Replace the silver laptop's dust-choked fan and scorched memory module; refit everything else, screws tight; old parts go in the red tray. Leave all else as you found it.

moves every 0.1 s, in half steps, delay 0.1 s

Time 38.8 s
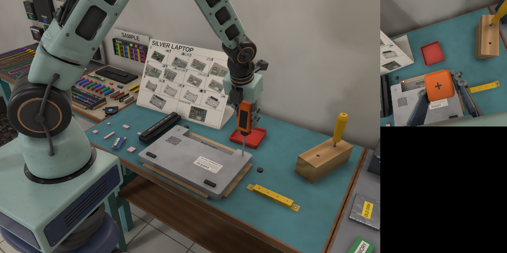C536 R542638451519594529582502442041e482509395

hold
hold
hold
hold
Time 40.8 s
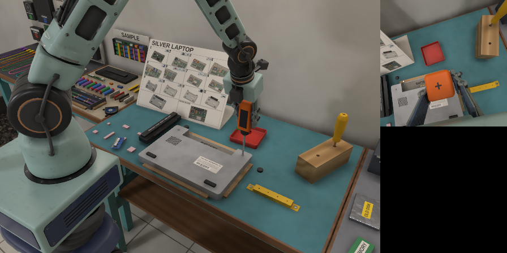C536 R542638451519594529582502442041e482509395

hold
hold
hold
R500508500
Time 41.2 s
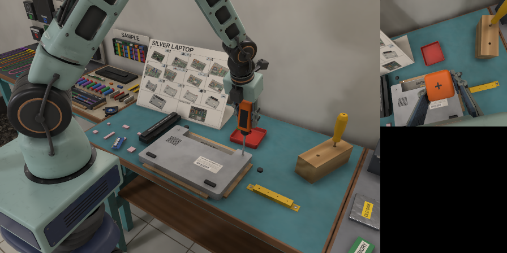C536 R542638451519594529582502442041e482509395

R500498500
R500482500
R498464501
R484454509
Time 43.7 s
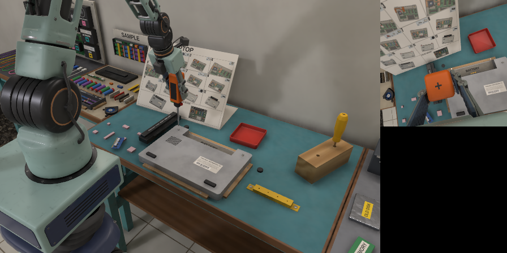C536 R486634491518594529582502443041e446503420

R496520498
R496524498
R499522498
R499512498
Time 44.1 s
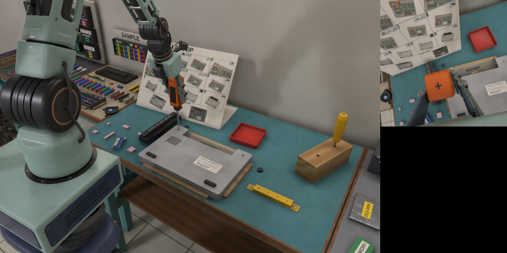C536 R485638491519594529582501442041e446504423

hold
hold
hold
hold
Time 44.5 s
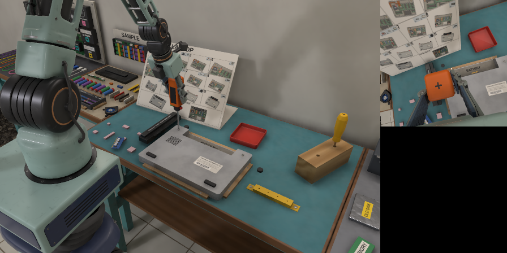C536 R485638491520594529581501442041e446505423

hold
hold
hold
hold
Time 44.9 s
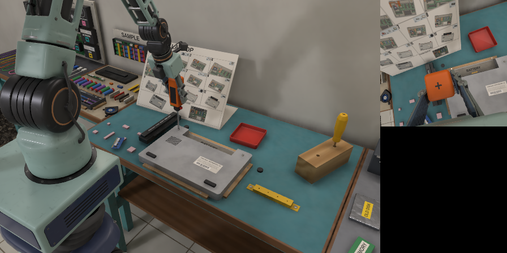C536 R485638491520594529581501442041e446505423

R499510498
hold
hold
hold
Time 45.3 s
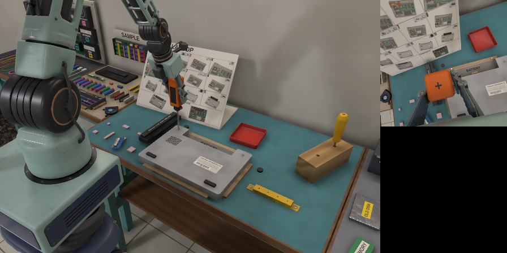C536 R485638491519594529581501442041e446505423

hold
hold
hold
hold
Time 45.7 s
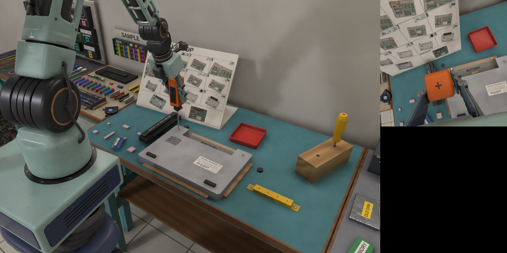C536 R485638491519594529581501442041e446505423

hold
hold
hold
hold
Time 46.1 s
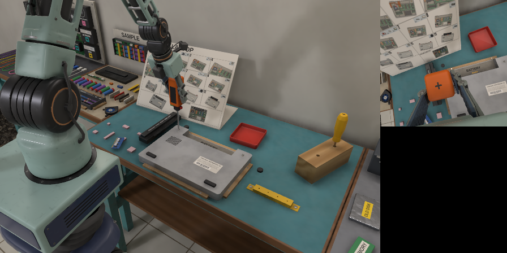C536 R485638491519594529581501442041e446505423

hold
hold
hold
hold
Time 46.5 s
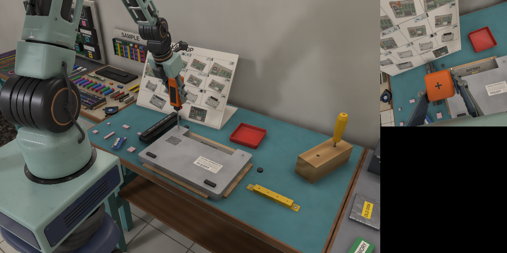C536 R485638491519594529581501442041e446505423

hold
hold
hold
hold
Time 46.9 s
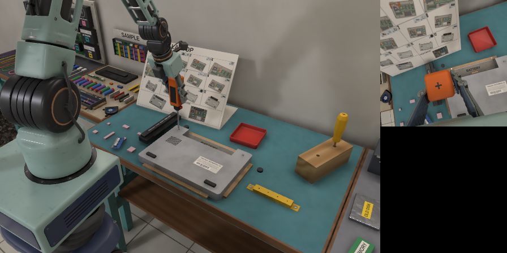C536 R485638491520594529581501442041e446505423

hold
hold
hold
R499506498
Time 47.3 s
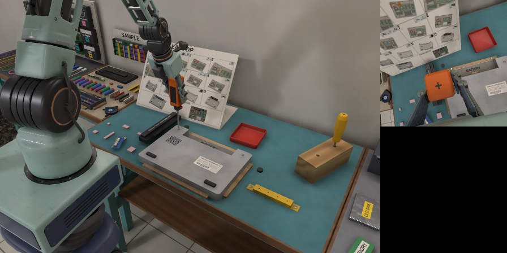C536 R485638491520594529581501442041e446505423

R500498500
R500480500
R505464496
R527462486
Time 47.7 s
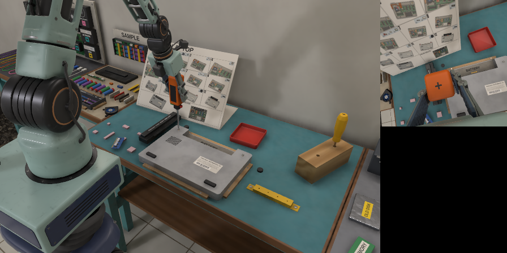C536 R485637491519594528582501442041e446504422

R551474475
R577482466
R591486459
R594488456
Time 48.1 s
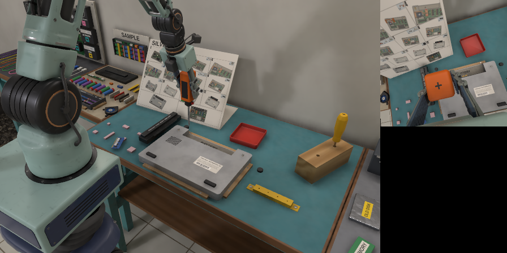C536 R498630485519594528582501442041e451501415

R594488456
R594488456
R594488456
R594488456
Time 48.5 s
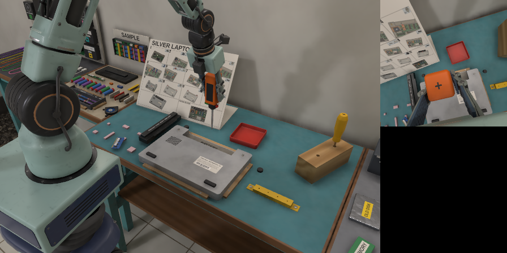C536 R519628475519594528582501442041e463502408

R596488455
R594490456
R594488456502502499500
R596488455
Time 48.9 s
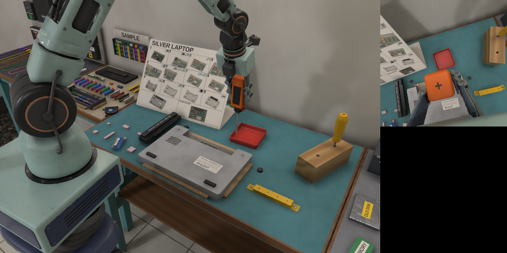C536 R540625466519594528582501442041e474506402

R598488454
R597490457
R595490458
R594490456
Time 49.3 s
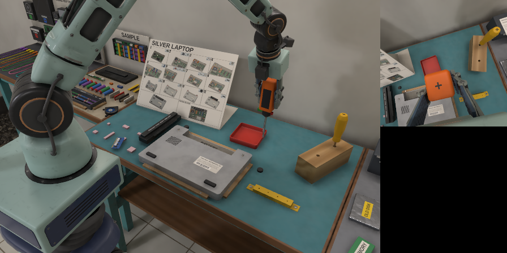C536 R562623456519594529581502442041e484511397

R590490457
R579494462500506497500
R571496468500514497500
R566498472499524498500
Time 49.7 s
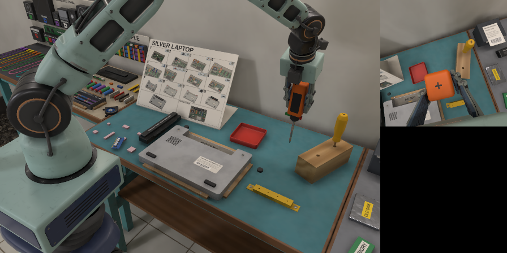C536 R580622448520594528580502440041e494519394

R570500467499532498500
R568504468500534500500
R562502473502532499500
R543500481500522497500
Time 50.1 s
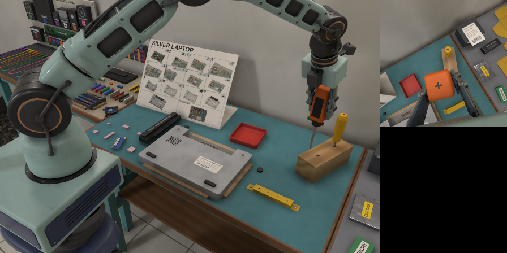C536 R595622441525594523564502423041e500527396

R525498487499514498500
R511498495
hold
hold
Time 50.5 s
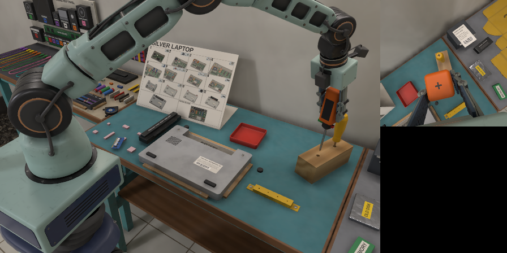C536 R600623439528594520557501418041e502531398

hold
hold
R499512498
R496524498502500499500
R497530500
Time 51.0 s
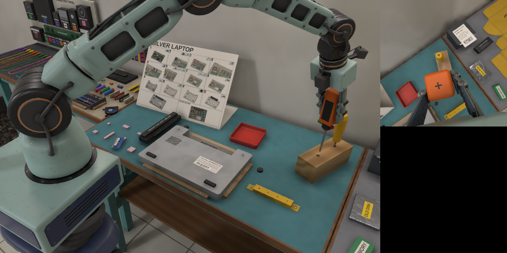C536 R600625439528594520557501418041e502532398

R497528500
R499538498
R499548498
R499556498
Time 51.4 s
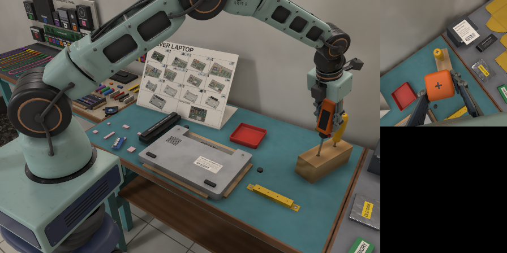C536 R600633439528594521557501418041e504534398

R499552498
R499536498
R499522498
R500508500
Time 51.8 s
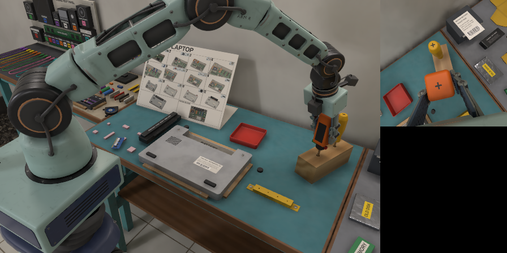C536 R600643439528594521557502418041e506539398

hold
hold
hold
R499502498500500500533
hold
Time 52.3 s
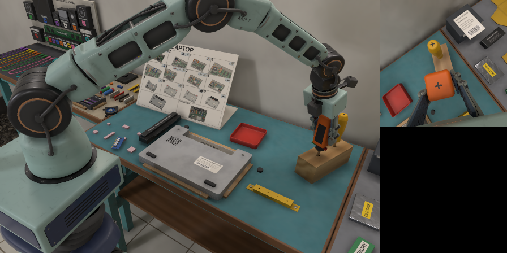C536 R600644439528594521557502418041e507540398

hold
R498500501
hold
hold
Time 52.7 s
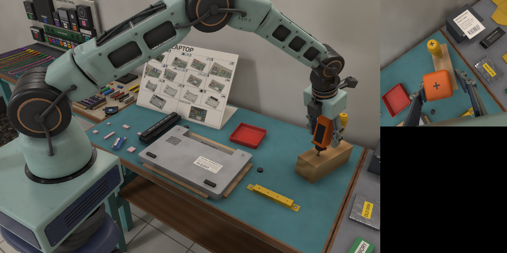C536 R600644439528594521557502418074e507540398

hold
hold
R485498489
R466496477
R443492465
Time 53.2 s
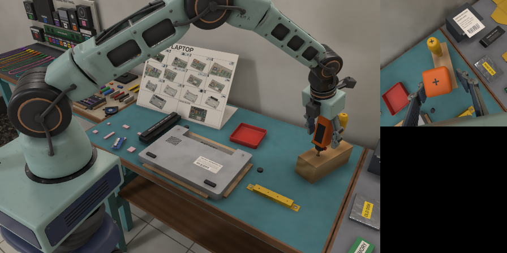C536 R599644438528594521557502418074e506538398

R426494462498500501460
R416506479495496506460
R416520507491490511460
R416534531486486515460
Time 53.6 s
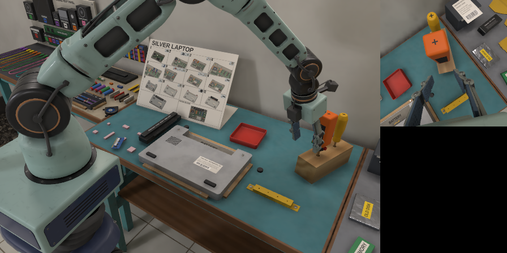C536 R582644432526595520558501419056e499526394

R416540541485484516500
R416542548486486515500
R415544547486486515500
R420540546486484515500
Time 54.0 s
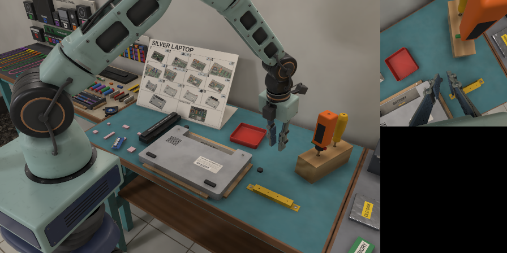C536 R563653441514598512567500425022e496525403

R420540546485484516500
R428540540486486515500
R436540534489488513500
R459534522493492507500
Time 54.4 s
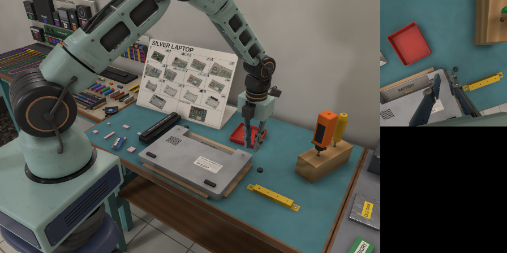C536 R548660449503600503574500433022e493530414

R481524511
R492514503
hold
hold
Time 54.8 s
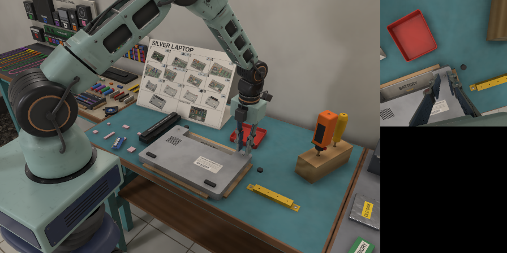C536 R543666452500600500576500435022e493533419

hold
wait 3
R503508500500502500500
R503516500500504500500
R503518500500506500500
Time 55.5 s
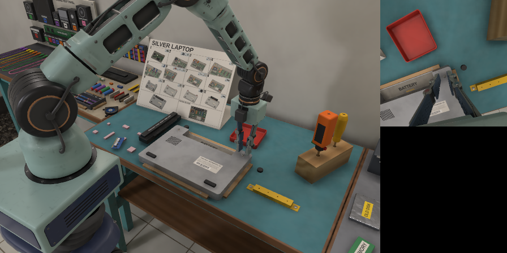C536 R543667452500600500576500435022e493534419

R502516499
R502508499500502500500
hold
R500502500
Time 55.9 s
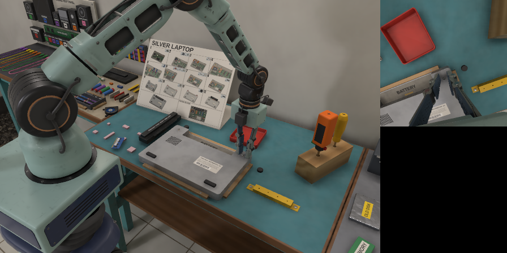C536 R543669452500600500574500433022e494536420

R500502500500500500490
R500500500500500500490
R500500500500500500490
R500502500500500500483
hold
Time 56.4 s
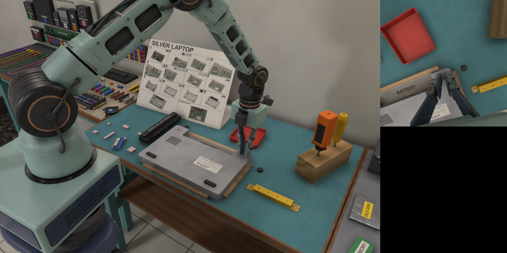C536 R543670452500600500574500433012e494536420

hold
hold
hold
R501498502
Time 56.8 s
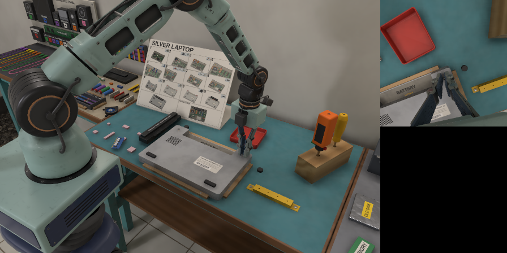C536 R543670452500600500574500433008e494536420

R501498502500496500500
R500498500500492500500
R500496500502488499500
R500494500500486500500
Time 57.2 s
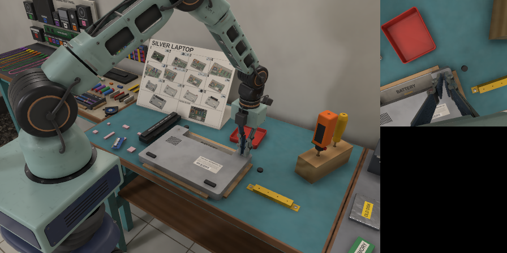C536 R543670452500600500576500435008e494536419

R501496502500488500500
R501498502500492500500
hold
hold
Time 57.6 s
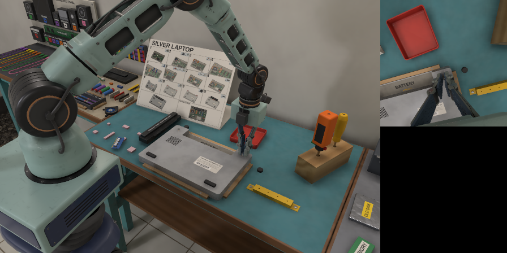C536 R543669452500600500581500442008e494535418

hold
R503488493
R505478479
R511482447
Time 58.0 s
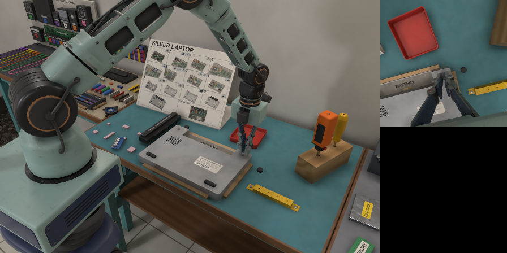C536 R544667451500600500581500442008e494534418

R519492417
R522498400
R522500398
R522500405
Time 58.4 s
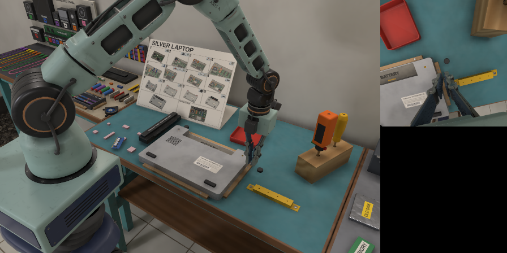C536 R548665433500600501581500442008e497530408

R518504420
R511514447
R504522475
R503516493
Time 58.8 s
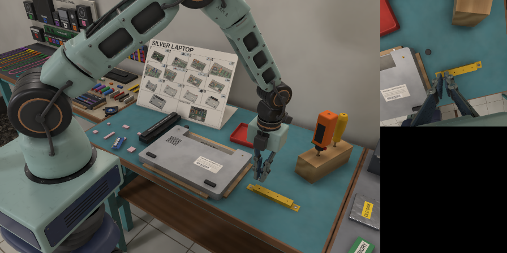C536 R551666419500600501581501442008e500529399

hold
hold
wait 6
R500508497
R500514497
